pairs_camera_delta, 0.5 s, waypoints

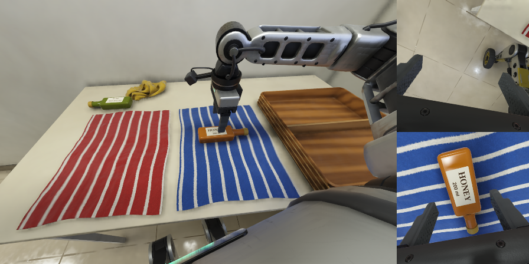R 65 -42 422, 0 63 77, -11 -77 63, 75. L -554 175 87, 0 66 75, 94 -26 23, 110. Base. Head -20 49. Camera 383, 0 -66 -75

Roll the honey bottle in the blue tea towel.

R: position x=+0 y=+0 z=+0 rotation rx=-0.1 ry=+0.0 rz=-0.1 | L: position x=+0 y=+0 z=+1 | base forward=+0 left=+0 turn_left=-5.3 | head pan=+0.1 tilt=+0.1
